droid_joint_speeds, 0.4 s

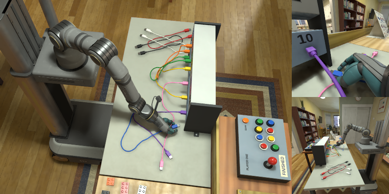R joints 35 65 6 97 -12 -38 59, 558 -218 11, 66 32 -68, 44 -90 0, 12, tips 13 22 104, 13 56 105, 5 36 63. Torso joints 583. Base. Camera 491 -824 1262, -6 51 -86, 99 12 0

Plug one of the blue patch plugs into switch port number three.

[0.16, 0.13, 0.09, -0.03, -0.23, -0.23, 0.17, 0.86, 0.000, 0.000, 0.000, 0.000, 0.000, 0.000, 0.000, 0.000, 0.000, 0.000, 0.000, 0.000, 0.000]
